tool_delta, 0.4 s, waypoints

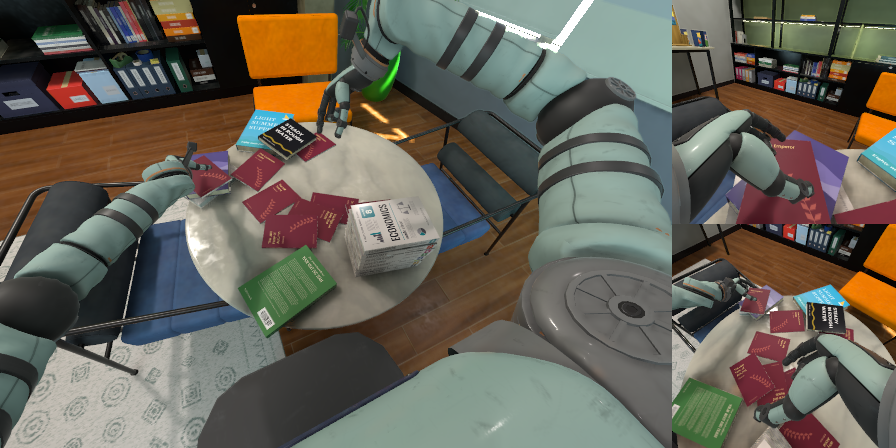R 0 280 402, -23 77 -60, -49 44 75, 41, tips 13 3 104, 13 75 105, 5 37 63. L -372 484 512, 26 64 72, 94 0 -34, 41, tips 13 -3 104, 13 -76 106, 5 -37 62. Base. Head -24 49. Camera 1334, 4 83 55, 100 -5 0

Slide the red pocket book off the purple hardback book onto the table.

R500500500500500500501t500500500i500501500m500500500 L470498527500500500501t501500500i499499500m500500500 B500500500 E500500
